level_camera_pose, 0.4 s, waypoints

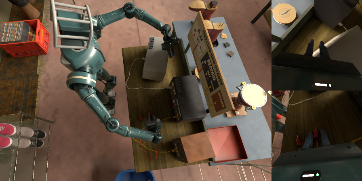R 121 1177 227, -9 59 80, 99 0 12, 26. L 288 1052 680, 34 78 -53, -84 0 -54, 20. Base. Camera 1215, 0 94 35, 100 0 0
R530794307491559580599500512026 L572763420534578447416500446020 B500500500

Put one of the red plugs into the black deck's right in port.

R528799310490559580599500512026 L572763420535578447416500445020
